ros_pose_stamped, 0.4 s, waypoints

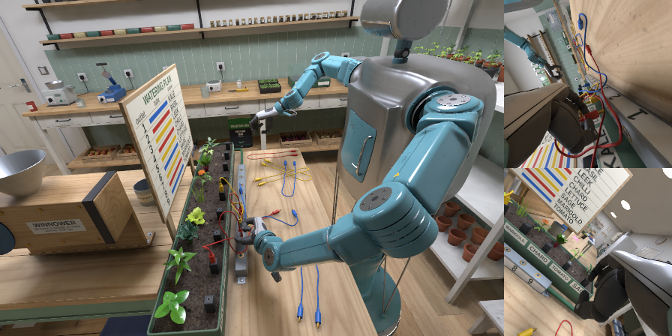R 444 -332 175, 36 0 -93, 93 0 36, 12, tips 17 28 106, 18 66 108, 6 44 74. L 548 180 75, 84 -38 -40, 38 92 -9, 0, tips 17 -35 105, 19 -57 108, 6 -45 63. Base. Camera 479 717 652, 1 -84 -54, -100 3 -7
right_pose: {position: {x: 0.4445, y: -0.3316, z: 0.1751}, orientation: {x: 0.695, y: 0.696, z: 0.128, w: 0.131}}
right_gripper: {position: 0.0121}
right_thumb: {thumb_x: 0.0174, thumb_y: 0.0276, thumb_z: 0.1065}
right_index: {index_x: 0.0177, index_y: 0.0658, index_z: 0.1080}
right_middle: {middle_x: 0.0062, middle_y: 0.0436, middle_z: 0.0742}
left_pose: {position: {x: 0.5475, y: 0.1797, z: 0.0752}, orientation: {x: 0.137, y: 0.825, z: -0.141, w: 0.530}}
left_gripper: {position: 0.0002}
left_thumb: {thumb_x: 0.0172, thumb_y: -0.0354, thumb_z: 0.1053}
left_index: {index_x: 0.0187, index_y: -0.0567, index_z: 0.1077}
left_middle: {middle_x: 0.0063, middle_y: -0.0445, middle_z: 0.0629}
base: {forward: 0.0000, left: 0.0000, turn_left: 0.000}

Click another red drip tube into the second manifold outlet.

right_pose: {position: {x: 0.4444, y: -0.3316, z: 0.1753}, orientation: {x: 0.695, y: 0.696, z: 0.129, w: 0.131}}
right_gripper: {position: 0.0124}
right_thumb: {thumb_x: 0.0170, thumb_y: 0.0268, thumb_z: 0.1070}
right_index: {index_x: 0.0176, index_y: 0.0660, index_z: 0.1081}
right_middle: {middle_x: 0.0062, middle_y: 0.0436, middle_z: 0.0743}
left_pose: {position: {x: 0.5477, y: 0.1789, z: 0.0738}, orientation: {x: 0.138, y: 0.823, z: -0.142, w: 0.532}}
left_gripper: {position: 0.0000}
left_thumb: {thumb_x: 0.0218, thumb_y: -0.0592, thumb_z: 0.0903}
left_index: {index_x: 0.0238, index_y: -0.0337, index_z: 0.0907}
left_middle: {middle_x: 0.0063, middle_y: -0.0445, middle_z: 0.0628}
base: {forward: 0.0001, left: 0.0000, turn_left: 0.000}
